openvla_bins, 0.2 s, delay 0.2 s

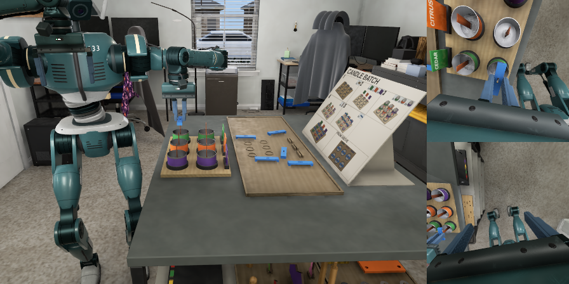R -396 -170 810, 0 92 38, -95 12 -28, 110. L -117 -88 1050, 0 93 37, -100 1 -2, 17. Base. Camera 430, 0 -92 -38

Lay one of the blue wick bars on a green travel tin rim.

128 128 128 128 128 128 255 127 130 128 129 127 128 19 128 128 128
